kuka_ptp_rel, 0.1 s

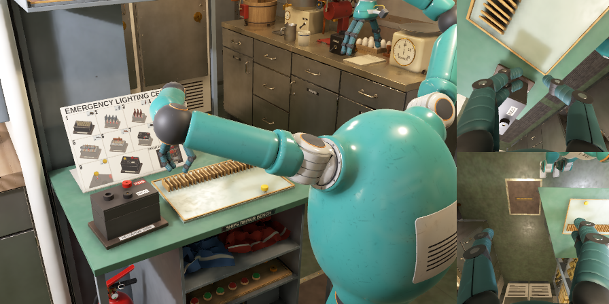R joints 155 80 -103 92 135 -115 -44, 328 -270 457, 0 0 -100, 0 100 0, 126, tips 0 -75 146, 12 74 147, -12 74 147. L joints 109 87 -98 101 -72 82 -117, 440 371 157, -1 1 -100, -86 -51 0, 32, tips 0 25 145, 12 -24 147, -12 -24 146. Torso joints 482. Base. Camera -717 938 843, 75 -49 -45, -55 -84 -1

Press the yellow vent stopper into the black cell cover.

L: PTP_REL {A1 0.06, A2 -1.35, A3 0.85, A4 2.88, A5 -0.19, A6 -0.54, A7 2.75}
L: GRIP(32.1)
